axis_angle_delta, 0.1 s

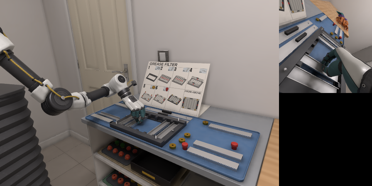R 402 -553 874, 1 -1 -100, -25 -97 1, 3, tips 14 38 123, 24 56 125, 6 56 125, -11 43 56, -22 42 51. Base. Camera -330 -943 1284, 85 43 -30, 43 -90 -7

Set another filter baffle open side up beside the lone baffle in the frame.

position: 0.0 -0.1 0.2; gripper: 0.4; thumb: 0.0 -0.1 0.0; index: 0.0 0.0 0.0; middle: 0.0 0.0 0.0; ring: 0.0 0.0 0.0; little: 0.1 -0.1 0.1
base: 0.0 0.0 0.0
